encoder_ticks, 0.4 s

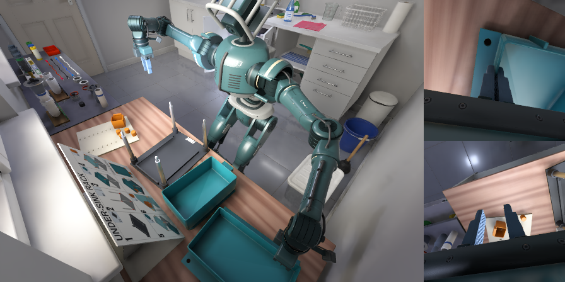R joints 130 72 -105 115 -69 106 -136, 360 -330 279, 0 0 -100, 0 100 0, 32. L joints 88 68 -103 50 99 -78 -99, 452 630 54, 0 1 -100, 98 19 0, 3. Torso joints 312. Base. Camera 734 624 742, -45 -54 -71, -77 64 0
3530,2865,852,3353,1266,3251,505,32,3054,2827,872,2611,3172,1156,923,3,312,0,0,2048

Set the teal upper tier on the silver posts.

3530,2866,852,3354,1266,3251,505,32,3095,2841,889,2631,3149,1109,932,0,312,0,0,2048
